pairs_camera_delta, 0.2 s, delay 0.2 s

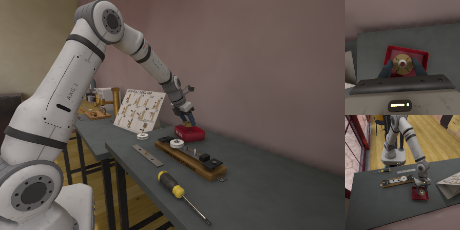R 84 35 865, 40 76 51, 60 20 -77, 55. Camera 1170, 0 -97 -24

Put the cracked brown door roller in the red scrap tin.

position x=+1 y=+10 z=+2 rotation rx=-0.1 ry=+0.0 rz=+0.0 grip=-4
